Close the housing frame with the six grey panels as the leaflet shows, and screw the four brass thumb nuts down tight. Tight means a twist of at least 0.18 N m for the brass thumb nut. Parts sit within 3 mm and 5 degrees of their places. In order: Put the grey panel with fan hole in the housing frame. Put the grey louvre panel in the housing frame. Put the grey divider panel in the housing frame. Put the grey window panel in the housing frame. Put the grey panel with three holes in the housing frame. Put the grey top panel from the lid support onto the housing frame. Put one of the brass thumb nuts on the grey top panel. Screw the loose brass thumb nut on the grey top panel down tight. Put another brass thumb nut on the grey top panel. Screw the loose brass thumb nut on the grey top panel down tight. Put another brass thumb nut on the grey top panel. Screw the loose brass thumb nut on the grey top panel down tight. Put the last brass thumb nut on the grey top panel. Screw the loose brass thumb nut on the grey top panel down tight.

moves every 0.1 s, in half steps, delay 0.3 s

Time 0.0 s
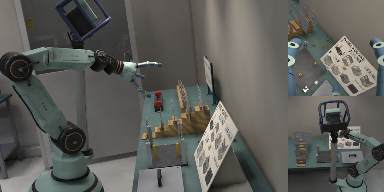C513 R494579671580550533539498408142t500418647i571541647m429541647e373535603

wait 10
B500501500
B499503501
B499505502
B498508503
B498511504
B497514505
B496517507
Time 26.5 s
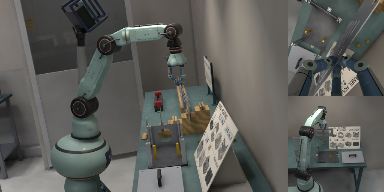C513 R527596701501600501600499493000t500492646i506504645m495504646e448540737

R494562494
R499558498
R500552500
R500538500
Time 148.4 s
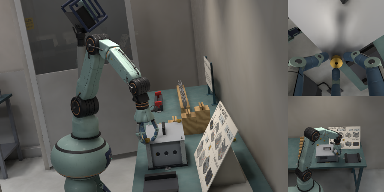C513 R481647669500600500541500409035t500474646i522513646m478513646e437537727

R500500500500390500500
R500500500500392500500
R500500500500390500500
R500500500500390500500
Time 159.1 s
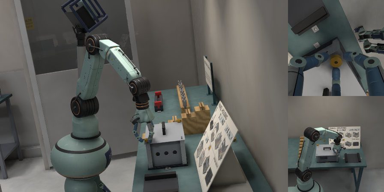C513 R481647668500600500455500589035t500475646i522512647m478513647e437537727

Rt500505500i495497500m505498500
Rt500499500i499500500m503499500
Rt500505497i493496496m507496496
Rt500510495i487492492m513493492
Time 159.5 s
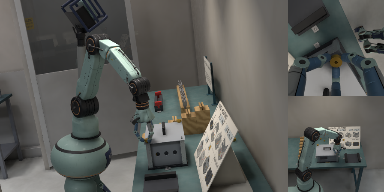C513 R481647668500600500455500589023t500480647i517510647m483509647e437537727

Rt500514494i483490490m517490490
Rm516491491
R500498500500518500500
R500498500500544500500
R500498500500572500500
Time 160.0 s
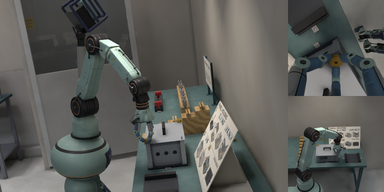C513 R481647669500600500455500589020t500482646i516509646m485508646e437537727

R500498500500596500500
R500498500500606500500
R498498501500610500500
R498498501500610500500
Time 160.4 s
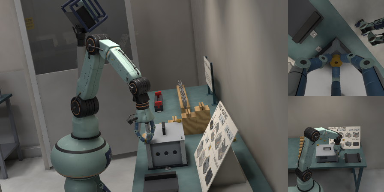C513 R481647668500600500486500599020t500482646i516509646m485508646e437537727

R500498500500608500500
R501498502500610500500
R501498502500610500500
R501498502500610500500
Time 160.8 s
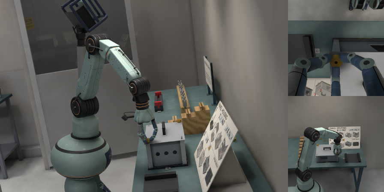C513 R481647668500600500563500578020t500482646i516509646m485508646e437537727

R501498502500610500500
R501498502500610500500
R501498502500608500500
R501498502500608500500
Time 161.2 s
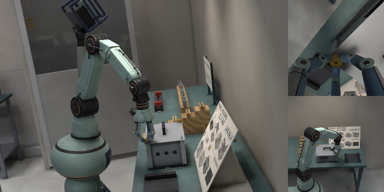C513 R481647668500600500600500505020t500482646i515509646m485508646e437537727

R501498502500610500500
R501498502499610498500
R501498502499610498500
R501498502500610500500
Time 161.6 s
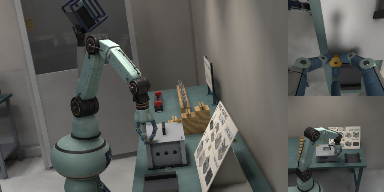C513 R481647668499600500563500422020t500482646i515509646m485508646e438538727

R501498502500610500500
R500498500500608500500
R500498500500608500500
R502498499500610500500
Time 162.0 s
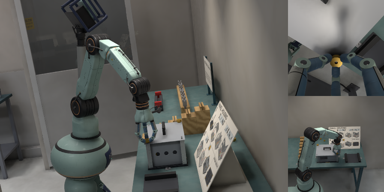C513 R481647669499600500484500401019t500482646i515509646m485508646e437538727

R500498500498610501500
R500498500498612501500
R500498500499610498500
R500498500499610498500
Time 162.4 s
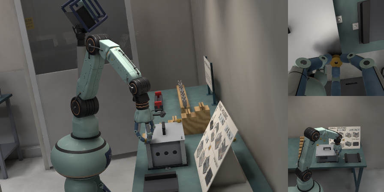C513 R481647669500600500423500436019t500482646i515509646m485508646e438538726

R500498500500608500500
R500498500500598500500
R500498500500582500500
R500498500500552500500
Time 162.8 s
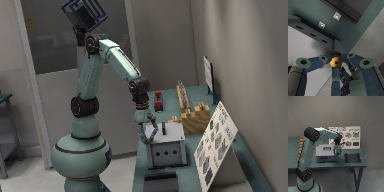C513 R481647669500600500401500515019t500482646i515509646m485508646e437537727

R500498500501522502500
hold
hold
hold
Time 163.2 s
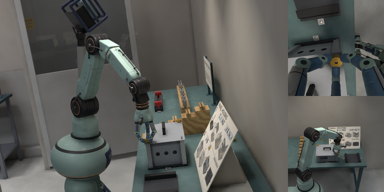C513 R481647668500600500427500568019t500482646i515509646m485508646e437537727

hold
R500496500
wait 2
R498496501t500509496i488493494m511494494
Rt500503499i497498499m503498499
Rt500499500i501501500m499501500
Rt500497500i503502500m497502500
Rt500495499i504503499m495503499
Rt500494499i505503499m494504499
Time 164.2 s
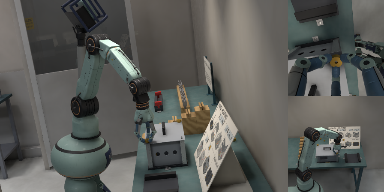C513 R481647668500600500429500570021t500481647i516509647m484509647e437538727

Rt500496500i504502500m496503500
hold
R500500500500496500500
R501500502497486499500
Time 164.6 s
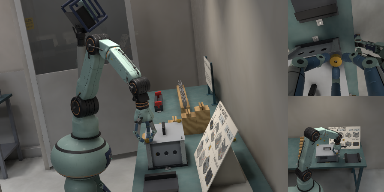C513 R481646669500600500429500570031t500476646i520512646m480511646e437537727

R499502503497470499500
R498502501500436500500
R499500498500406500500
R502498499500394500500
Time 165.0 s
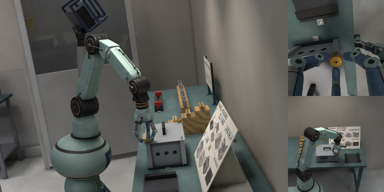C513 R481646669500600500426500567035t500474646i522513647m478513646e437537727

R500498500500392500500
R500500500500392500500
R500500500500392500500
R500500500500390500500
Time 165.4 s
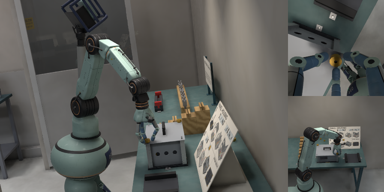C513 R481646669500600499400500499035t500474646i522513647m478513646e437537727

R500500500500390500500
R500500500500390500500
R500500500501390502500
R500500500501390502500
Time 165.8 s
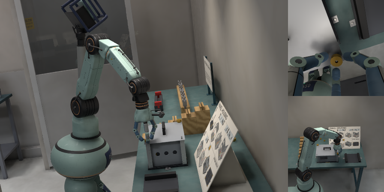C513 R481646669500600499426500433035t500474646i522513647m478513646e437537727

R500500500500390500500
R500500500500390500500
R500500500500392500500
R500500500500390500500
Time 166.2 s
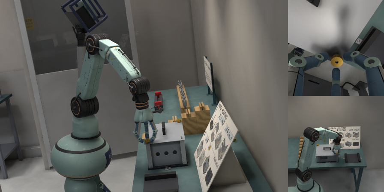C513 R481646669500600500500500400035t500474646i522513647m478513646e437537727

R500500500500390500500
R500500500500392500500
R500500500500392500500
R500500500498390501500
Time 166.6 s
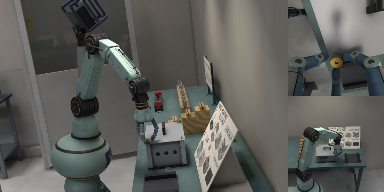C513 R481646669500600500575500434035t500474646i522513647m478513646e437537727

R500500500498390501500
R500500500500392500500
R500500500501392502500
R500500500498390501500
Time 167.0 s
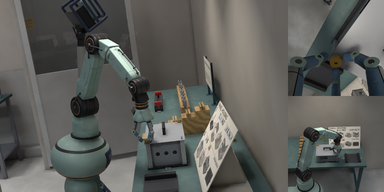C513 R481646669500600499598500521035t500474646i522513647m478513646e437537727

R502500499500390500500
R500500500500390500500
R500500500500390500500
R500500500500390500500
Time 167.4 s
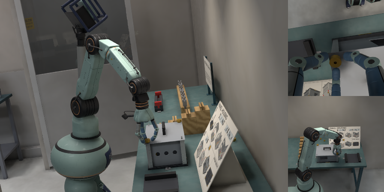C513 R481647669500600499559501581035t500474646i522513647m478513646e437537727

R500500500498402501500
R500500500498442501500
R500500500500482500500
R500500500
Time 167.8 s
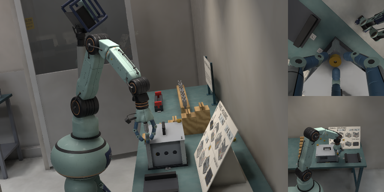C513 R481646669500600500479500598035t500474646i522513647m478513646e437537727

Rt500505500i496497500m504498500
hold
Rt500505500i495497500m504497500
Rt500505500i495498500m504497500
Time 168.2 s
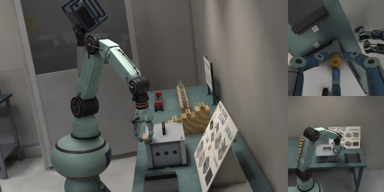C513 R481646669500600499455501589035t500474646i522513647m478513646e437537727

Rt500505500i495498500m504497500
Rt500499500i495497500m504498500
Ri500500499m502499500
Rt500507497i493496496m506497497
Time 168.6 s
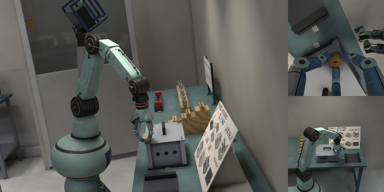C513 R481646669500600499455501589024t500480647i517510647m482510647e437537727

Rt500513495i487493493m512493494
Rt500514495i485491492m514492492
R500500500500506500500t500510496i488492494m511493494
R500500500500530500500
R500500500500560500500
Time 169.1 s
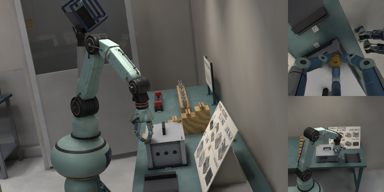C513 R481647669500600499455501589020t500481646i515509646m485509646e437537727

R500500500500586500500
R500500500500602500500t500511495i487492493
R498500501500608500500i485492492m513491492
R498500501500610500500t500513494i484491491m514490491
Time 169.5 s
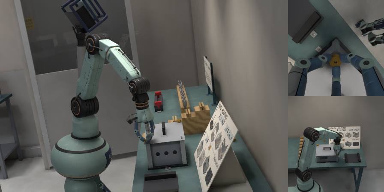C513 R481647669500600499486501599020t500481647i515509646m486509646e437537727

R498500501502610499500t500514494i484490491m515490491
R498498501502610499500
R498498501500610500500
R498500501500610500500
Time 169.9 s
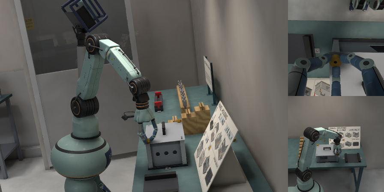C513 R481647669500600499563501578019t500482647i514509646m485509646e437537727

R498500501500608500500
R498498501500608500500
R497498502500610500500
R497500502500610500500
